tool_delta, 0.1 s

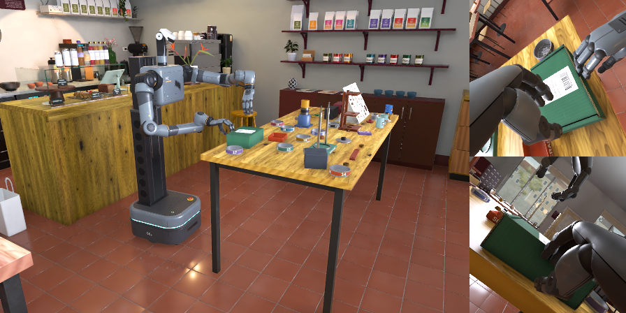R -30 564 2156, 59 76 -25, 71 -64 -28, 31, tips 17 23 123, 26 71 125, 6 71 125, -15 71 121. L 85 432 2197, 16 98 15, 22 -18 96, 40, tips 17 -19 124, 26 -75 124, 6 -75 125, -15 -75 121. Base. Camera 615, 0 32 95, 100 0 0

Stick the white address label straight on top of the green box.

R478502465499500501515t500494500i501506500m500508500r499506500 L501500499500500500501t500500500i500500500m500500500r500499500 B500500500
